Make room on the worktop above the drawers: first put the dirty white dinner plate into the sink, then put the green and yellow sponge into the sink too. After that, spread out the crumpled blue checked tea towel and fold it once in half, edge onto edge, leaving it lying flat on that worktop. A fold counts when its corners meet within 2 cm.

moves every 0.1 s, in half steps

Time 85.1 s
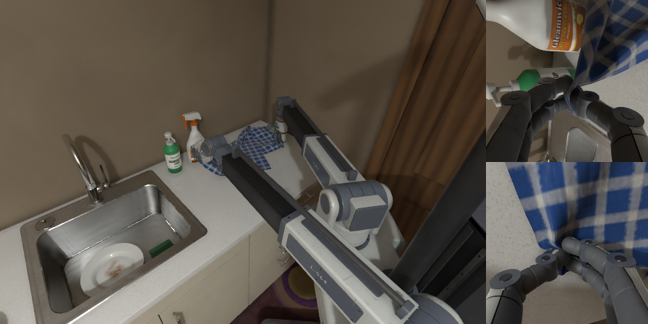C537 R551686546500600505463495593000t500494643i512503646m488505647e554624518 L450654471457563565545577455000t500508644i512498646m488498646e490616409

R506470501502494501500 L513476484493500496500
R511436504506490501500i500477486 L524456472487500490500
R515406506509488500500 L533442461481500485500
R523390499508486498500 L542430450480500482500
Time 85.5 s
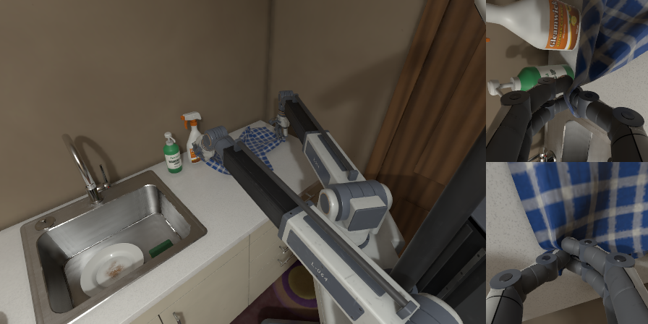C537 R553675547499600509458492590000t500494643i512502646m488505647e556615517 L454647466461570560549571449000t500508644i512498646m488498646e491606408

R529388489507486495500 L545428443480502482500
R537392470508492490500 L548430435487504482500
R544400454508496486500 L550432427494506483500
R550410439504500484500 L550436422500506484500
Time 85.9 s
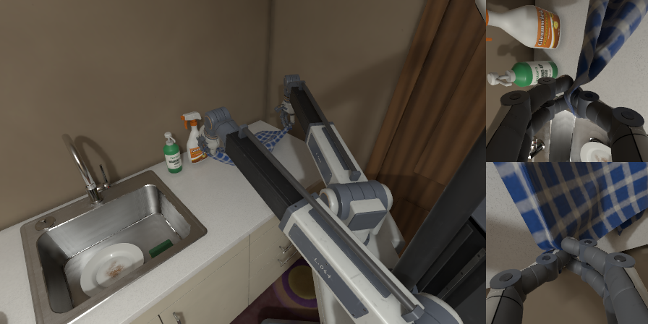C537 R560654542505599514451490587000t500495643i512502646m488505647e560598509 L464633453472580553556559442000t500508644i512498646m488498646e495590399

R553416433505500482500 L551438421504508484500
R553418433503502481500 L550440422504508484500
R551418432503502481500 L550440422504506484500
R551418432503502481500 L552440423504506484500
